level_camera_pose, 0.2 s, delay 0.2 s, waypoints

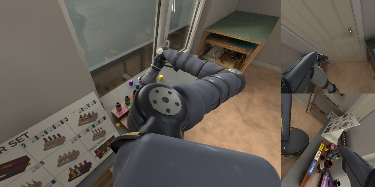R 46 492 484, 1 100 0, -75 1 -66, 22, tips 15 27 124, 24 64 125, 6 65 125, -10 42 56, -22 42 51. L -452 149 -305, 0 100 0, 97 0 -22, 96, tips 15 12 123, 21 -106 124, 4 -106 125, -13 -107 122, -28 -104 102. Base. Head -77 46. Camera 624, 0 72 69, 100 0 0
R512623371501600500425501434022t500500500i500500500m500500500r500500500l500500500 L387537174500600500597500478096t500500500i500500500m500500500r500500500l500500500 B500500500 E500500

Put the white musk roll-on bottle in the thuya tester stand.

R500628361500600500429500430007t501520494i499491497m500490496l501500500
